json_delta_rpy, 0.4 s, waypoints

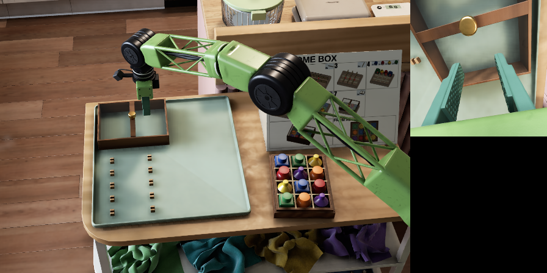R 1149 -41 90, 1 0 -100, 63 -78 0, 45. Base. Camera 226 1044 1436, 38 -58 -72, -84 -54 0

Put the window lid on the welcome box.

{"arm": {"position": {"x": 0.4, "y": 0.1, "z": -0.4}, "rotation": {"roll": -0.2, "pitch": 0.3, "yaw": -0.1}}, "base": {"forward": 37.9, "left": 30.6, "turn_left": 0.1}}
